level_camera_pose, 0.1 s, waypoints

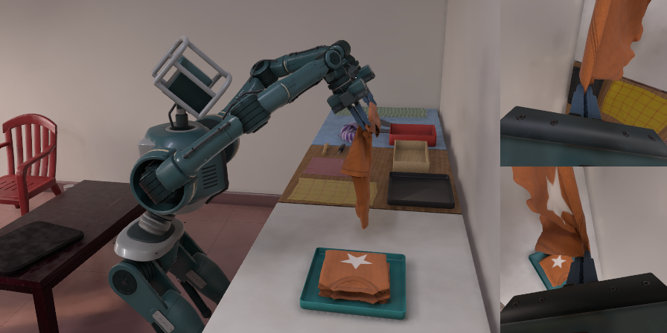R 318 388 1556, 51 85 -14, 82 -53 -21, 4. L 395 389 1840, 51 85 -15, -81 53 23, 3. Base. Camera 781, -1 31 95, 100 3 0
R579597639551585486582447479004 L599597710551585485419553523003 B500500500

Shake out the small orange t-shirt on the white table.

R579597639551585486582447479000 L599597710551585486418553523000
